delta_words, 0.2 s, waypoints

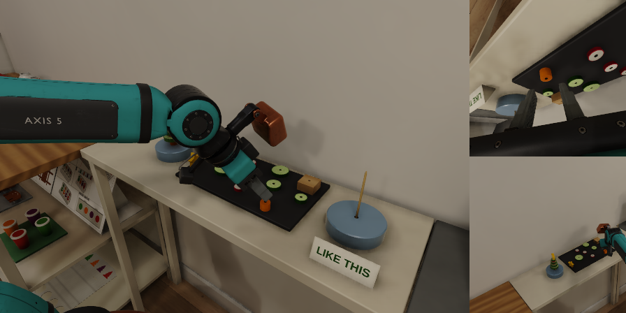R 40 361 507, 53 82 24, -41 0 91, 38. Camera 429, -1 49 87, 100 3 0

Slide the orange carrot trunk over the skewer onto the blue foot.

R right 7 down 17 away 4
